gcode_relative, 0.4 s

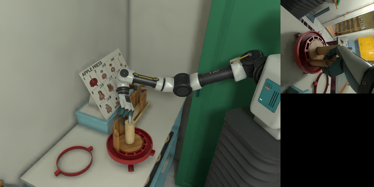R 587 -361 997, 46 21 -86, -40 92 1, 26, tips 15 26 124, 23 67 125, 6 68 125, -9 40 66, -21 39 60. Base. Camera 756 479 1727, -25 -80 -55, -96 28 3

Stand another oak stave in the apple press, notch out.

G91 G1 X0.5 Y-1.4 Z42.9 A0.1 B-0.3 C-3.1 S26.1
